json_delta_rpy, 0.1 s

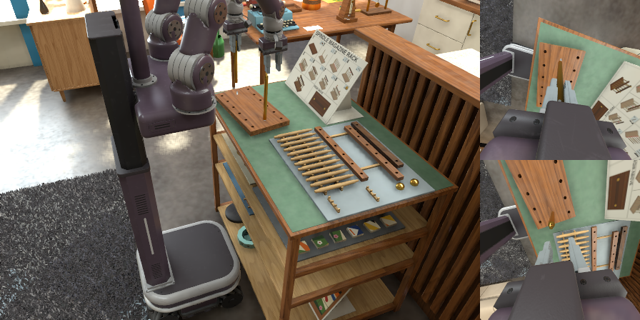R 433 73 284, 7 5 -100, 100 -1 7, 34. L 388 371 256, 0 0 -100, 99 12 0, 14. Base. Camera -150 -1159 908, 27 74 -62, 94 -35 -1

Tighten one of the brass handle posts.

{"right": {"position": {"x": -3.2, "y": 9.9, "z": 0.5}, "rotation": {"roll": -0.9, "pitch": 0.8, "yaw": 1.9}}, "left": {"grip": 0.00}}
